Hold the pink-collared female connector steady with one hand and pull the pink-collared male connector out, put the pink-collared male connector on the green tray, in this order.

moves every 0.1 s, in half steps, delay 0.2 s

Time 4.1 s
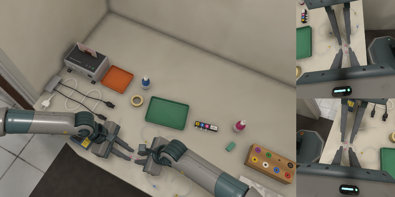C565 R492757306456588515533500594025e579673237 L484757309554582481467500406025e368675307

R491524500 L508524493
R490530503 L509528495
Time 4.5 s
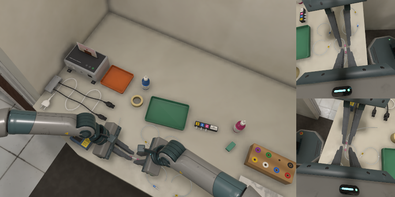C565 R491760306456588515533500594025e578674238 L485759309554582481466500406013e369676308

R499508498
hold
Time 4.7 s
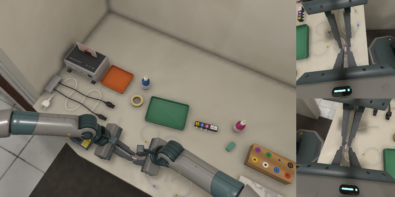C565 R491762307456588515533500594025e578676239 L486762308554582481466500406013e370678308

hold
hold
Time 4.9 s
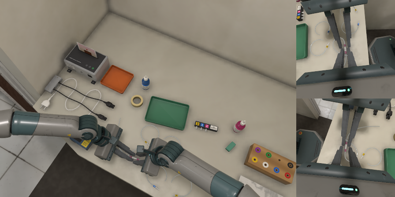C565 R491763307456588515533500594025e578677239 L486763308554582481466500406013e370678308

R499498498502500499475
hold
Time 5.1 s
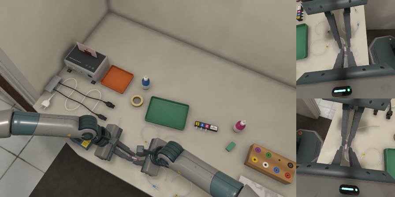C565 R491763307456588515533500594025e578677239 L486763308554582481466500406013e370678308

hold
hold
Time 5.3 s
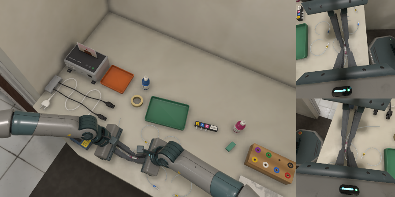C565 R491763307456588516533500594005e578677239 L486763308554582481467500406013e370678308

hold
L500498500500500500487
hold
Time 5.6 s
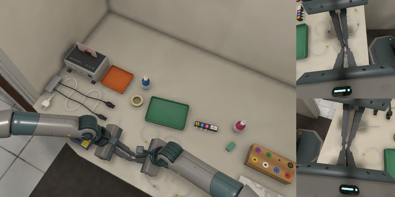C565 R491763307456588516533500594005e578676239 L486763308554582481467500406013e370678308

hold
hold
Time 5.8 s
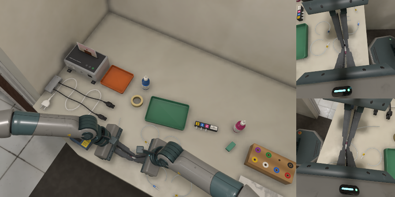C565 R491763307456588516533499594005e578676239 L486763308554582481466500406005e370678308

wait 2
R501494497 L499494498
R501490497 L499492498
R499490498 L495490498
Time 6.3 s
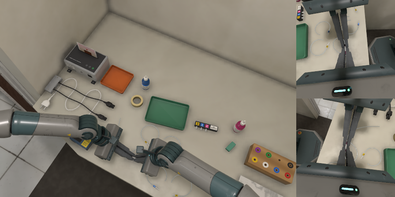C565 R491763307456588516533499594005e578676239 L486763308554582481466500406005e370679308

R499492498 L491492500
L486496503
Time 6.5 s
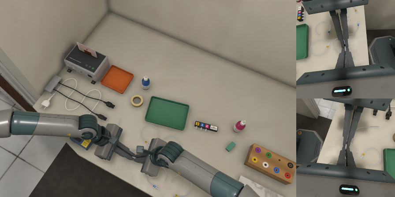C565 R491762307456588516533499594005e578676239 L486762308554582481466500406005e370678308

L481498504
R504498495 L476500507
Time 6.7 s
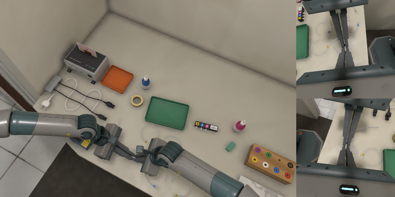C565 R490761307456588516533499594005e578676239 L485761309554582481467500406005e369678308

R507500496499502498500 L471500510
R507504496 L473498509
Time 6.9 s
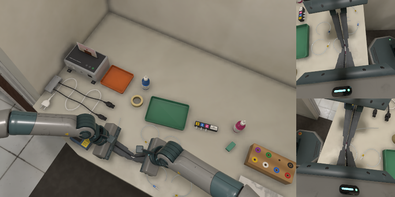C565 R490762307455588516533499594005e578676239 L484761309555581480466500406005e367679308

R501506497 L483496503
R499506498 L491498500
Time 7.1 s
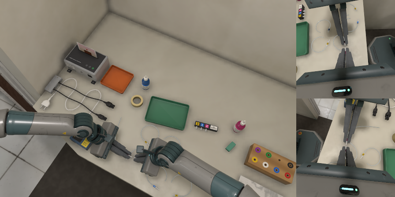C565 R491762307456588516534500594005e578676239 L481761310554582481467500406005e365679307

hold
R499500498
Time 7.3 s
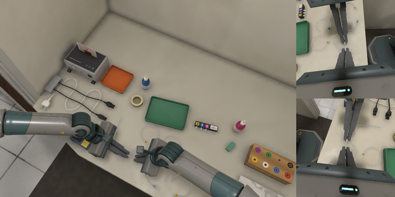C565 R491762307456588516534500594005e578676239 L480761310554582481467500406005e365679307

hold
hold
R499498498500500500519
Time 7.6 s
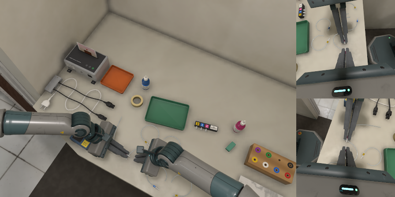C565 R491763307456588516534500594005e578677239 L480761311554582481467500406005e364679307

hold
hold
hold
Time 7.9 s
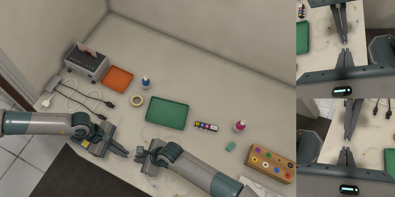C565 R491763307456588516534500594023e578677239 L480761311554582481467500406005e364679307

R501494497 L499494498
R502486496 L500486500
R509468495 L502472503500498500500
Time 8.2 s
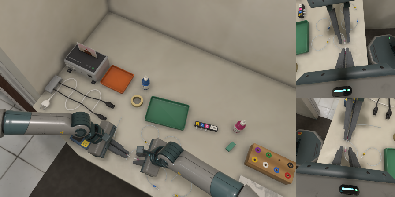C565 R491763307456588516534500594024e578677239 L480761310554582481467500406005e364679307

R516448491 L506456510
R525430488e517468474 L514438517500496500500
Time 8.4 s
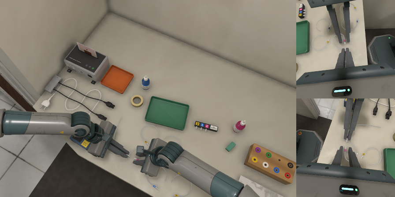C565 R491762307456588516534500594024e578676239 L480761311554582481467500406005e364678307

R535420485e521464468 L527420524500496500500
R539424484e523466464 L541408532500494500500
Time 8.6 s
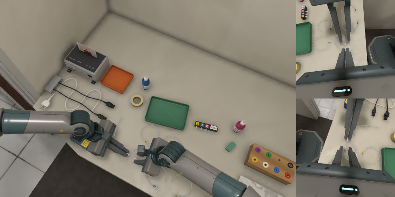C565 R492758306456588516534500594024e579674237 L480757312554582481467500406005e364677307

R535438485 L555406540500494500500
R525458488 L568416551502492499500
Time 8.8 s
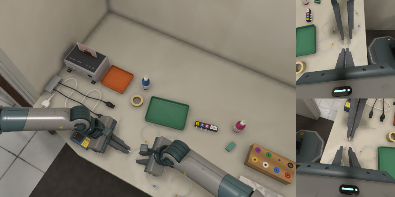C565 R495751305456588516534499594024e581671234 L482751314554582482468500405005e365674307

R512478493 L579434559503490501500e585474504
L588454570502486499500e600486505
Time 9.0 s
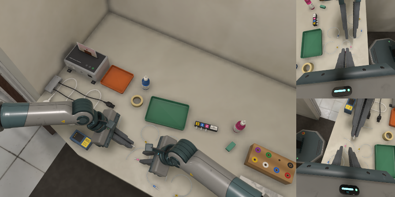C565 R499744304456588516534499594024e584667230 L488740318555582483471499404005e372669307

L595472577500486500500
L600486583502484499500
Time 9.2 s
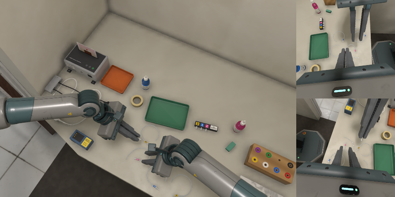C565 R500743303456588516534500594024e584667229 L495735324555582485473500404005e381667307

L601496585502484499500
L598508583503484498500
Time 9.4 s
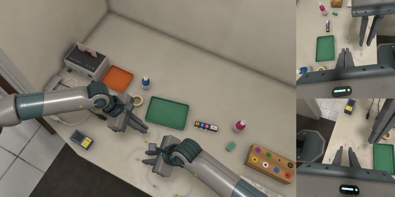C565 R500743303456588516534500594024e584667229 L504733331555582486477499403005e391668308

L592522577503486498500
L581540569503488498500
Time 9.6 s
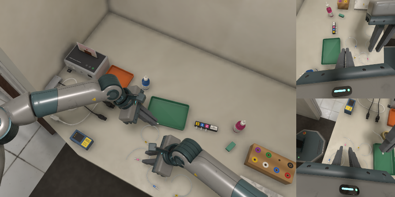C565 R500743303456588516534500594024e584667229 L513733339556582489482499402005e403671307

L569556560502488499500
L555568549502490499500
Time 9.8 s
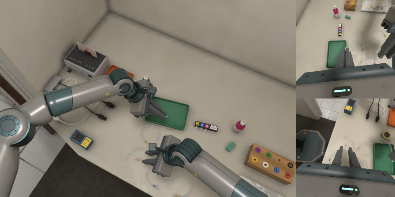C565 R500743303456588516534500594024e584667229 L521735346556582491486499401005e414675306

L541570536503492501500
L528560525504494500500
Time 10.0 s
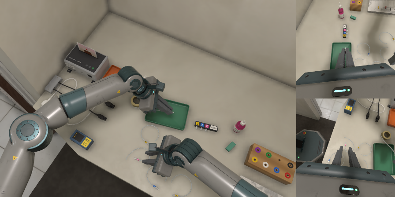C565 R500743303456588516534500594024e584667229 L526738350557582492488499401005e419678305

L516544516
L505526509
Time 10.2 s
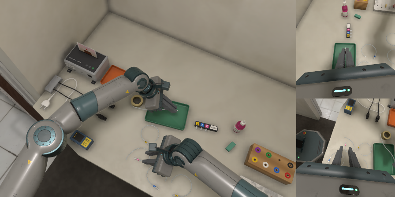C565 R500743303456588516534500594024e584667229 L531745354557582493490499400005e428684302

L501512502
hold
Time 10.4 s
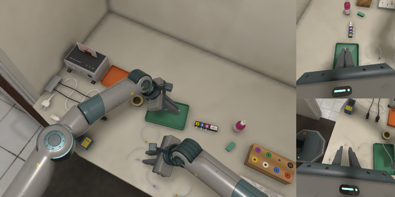C565 R500743303456588516534500594024e584667229 L533750356557582495492500400005e434689299

hold
hold
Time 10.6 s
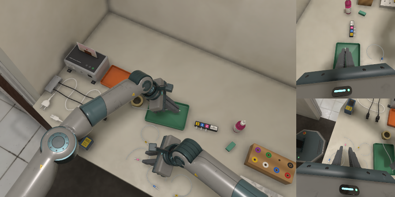C565 R500743303456588516534500594024e584667229 L534751357557582496492500400005e435689299

hold
hold
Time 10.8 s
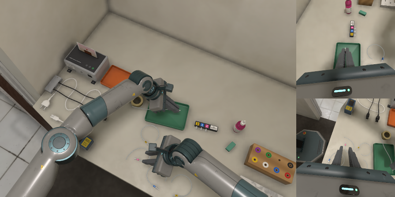C565 R500743303456588516534500594024e584667229 L534751357557582496492500400005e435689299

L494498494
R497498499 L492498493
L492498493
hold
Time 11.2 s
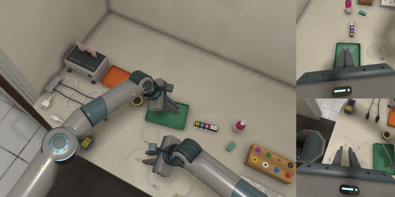C565 R500743303456588516534500594024e584667229 L534751357557582496492500400005e435689299

hold
hold
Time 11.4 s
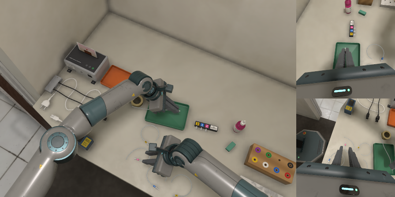C565 R500743303456588516534500594024e584667229 L533751356557582496492500400005e433689300

L496504498
L496514498499498498500
L496528498
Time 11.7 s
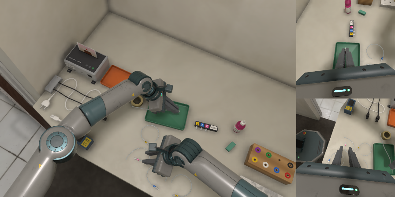C565 R500743303456588516534500594024e584667229 L533751356557582496492500400005e433689300

L495536498
L496538498
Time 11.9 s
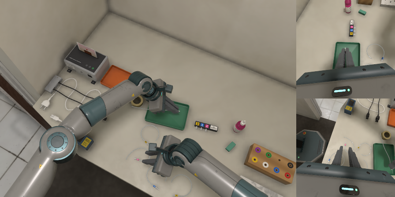C565 R500743303456588516534500594024e584667229 L533753356557582496492500400005e433690300

L496532498
L495522496
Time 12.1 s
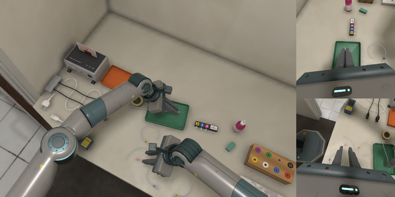C565 R500743303456588516534500594024e584667229 L533756357557582496493500400005e433692300

L495512496
hold
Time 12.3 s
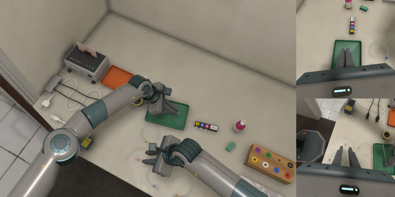C565 R500743303456588516534500594024e584667229 L533760357557582496493500400005e434695299

hold
hold
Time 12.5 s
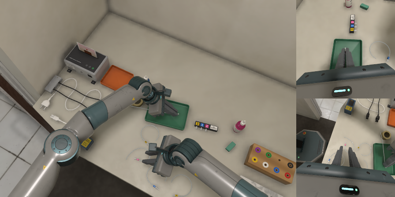C565 R500743303456588516534500594024e584667229 L533761357557582496493500400005e434695299

L497496495500500500519
hold
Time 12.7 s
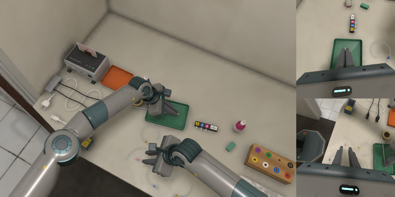C565 R500743303456588516534500594024e584667229 L533761357557582496493500400005e434695299

hold
L495498496
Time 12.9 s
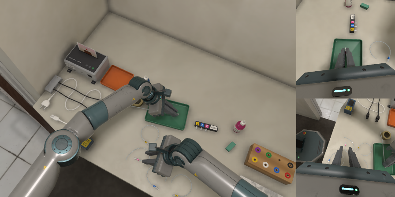C565 R500743303456588516534500594024e584667229 L533761357557582496493500400024e435695299

L495496496
L495484496
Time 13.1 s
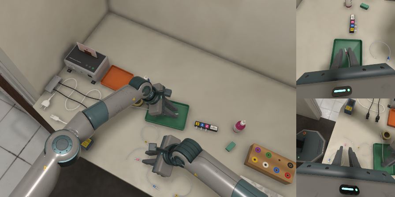C565 R500743303456588516534500594024e584667229 L533761357557582496493500400024e435695299

L495468496
L495440496
